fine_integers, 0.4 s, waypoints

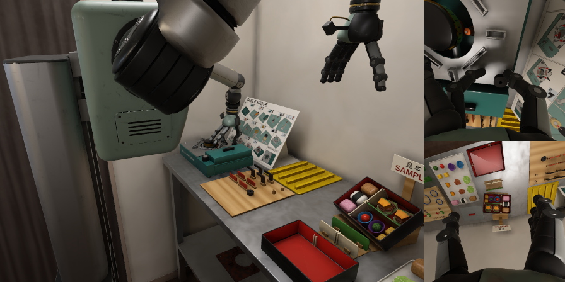R 551 -102 1333, 0 0 -100, 0 100 0, 126, tips 0 -75 145, 23 74 147, 0 74 147, -23 74 147. L 531 597 941, -7 -1 -100, 99 14 -8, 31, tips 0 26 145, 23 -102 129, 0 -23 146, -23 -102 130. Base. Camera 8 -621 1432, 31 89 -34, 94 -34 -3
55098,-10200,133321,3,-31378,40,12610,0,-7532,14508,2303,7367,14672,0,7367,14672,-2303,7367,14672,53061,59729,94072,-20309,-23297,876,3120,0,2553,14464,2303,-10212,12910,0,-2337,14632,-2303,-10231,12951,0,0,0

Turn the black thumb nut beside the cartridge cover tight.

55117,-10222,133332,5,-31405,26,12610,0,-7528,14510,2303,7360,14675,0,7360,14675,-2303,7360,14675,53243,55969,94096,-20316,-23304,904,3108,0,2575,14460,2303,-10167,12934,0,-2307,14610,-2303,-10262,12934,15,-16,-7
